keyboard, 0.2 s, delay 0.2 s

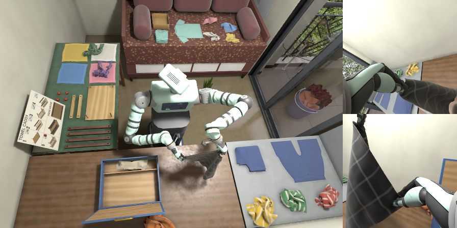R 213 1321 330, 69 70 -20, 10 -36 -93, 0, tips 11 35 105, 16 44 106, 4 40 106. L 402 1113 316, 11 99 -8, -79 13 60, 0, tips 8 -39 104, 17 -34 102, 8 -45 109. Base. Camera 1580, 8 89 45, 100 -9 0

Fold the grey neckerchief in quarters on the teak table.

R> a10 r12 k3 q1 j4 L> d8 f12 w6 j1
